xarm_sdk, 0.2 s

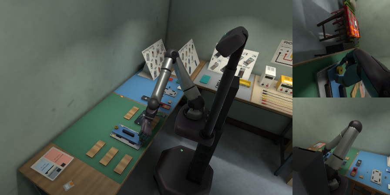R 315 308 48, 40 24 -88, -53 85 -1, 21, tips 15 21 125, 15 73 125, 6 43 74, -10 40 65, -22 39 60. Base. Camera 15 1042 1012, 29 -73 -62, -91 -40 5
arm.set_servo_cartesian([315.0, 307.9, 48.0, -179.4, 27.9, -148.0])
arm.set_gripper_position(189)
arm.move_thumb(15.0, 21.4, 124.7)
arm.move_index(15.0, 72.5, 125.4)
arm.move_middle(6.1, 42.8, 73.9)
arm.move_ring(-10.0, 40.3, 64.9)
arm.move_little(-21.5, 39.3, 59.5)
base.move(0.0, 0.0, 0.0)

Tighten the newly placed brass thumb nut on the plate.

arm.set_servo_cartesian([318.5, 307.4, 50.8, -180.0, 21.2, -140.8])
arm.set_gripper_position(188)
arm.move_thumb(15.1, 21.5, 124.8)
arm.move_index(14.9, 72.0, 125.4)
arm.move_middle(6.1, 43.1, 74.3)
arm.move_ring(-10.0, 40.3, 66.1)
arm.move_little(-21.1, 39.1, 59.8)
base.move(-0.1, 0.1, 0.0)
